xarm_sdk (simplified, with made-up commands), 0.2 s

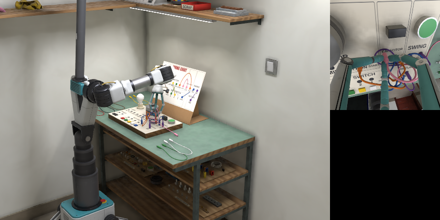R 528 -35 895, -28 -20 -94, -50 -81 32, 6, tips 0 -9 199, 9 8 200, -6 3 199. Base. Camera -1109 -2290 1935, 57 75 -34, 79 -61 0
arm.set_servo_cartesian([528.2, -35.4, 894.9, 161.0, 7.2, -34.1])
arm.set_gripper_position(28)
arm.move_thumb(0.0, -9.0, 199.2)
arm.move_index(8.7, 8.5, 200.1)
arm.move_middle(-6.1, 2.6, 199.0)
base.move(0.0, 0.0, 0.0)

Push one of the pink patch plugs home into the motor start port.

arm.set_servo_cartesian([526.4, -33.9, 894.9, 161.1, 8.8, -36.6])
arm.set_gripper_position(0)
arm.move_thumb(0.0, 2.6, 195.4)
arm.move_index(-7.0, -3.7, 193.1)
arm.move_middle(7.1, -4.1, 193.6)
base.move(0.2, -0.1, 0.0)
